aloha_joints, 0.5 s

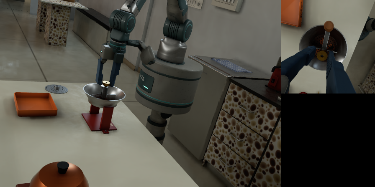R joints -29 37 103 0 39 -55, 512 265 180, 0 0 -100, -99 11 0, 37. Torso joints 266. Camera 1035 1236 580, -54 -77 -35, -84 49 22
[-0.503, 0.644, 1.803, 0.000, 0.689, -0.959, 0.41, 0.266]

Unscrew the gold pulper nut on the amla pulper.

[-0.517, 0.678, 1.734, 0.001, 0.729, 0.217, 0.41, 0.266]
